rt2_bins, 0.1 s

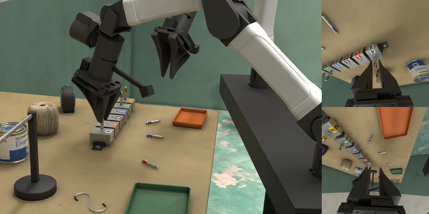R 356 -96 141, 36 51 -78, -82 58 0, 24. L 513 50 68, 29 -18 -94, 51 86 -1, 18. Camera 418 1121 461, -4 -95 -32, -100 2 4

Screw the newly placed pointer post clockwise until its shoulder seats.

0 128 128 128 128 128 128 175 128 128 131 124 131 171 195
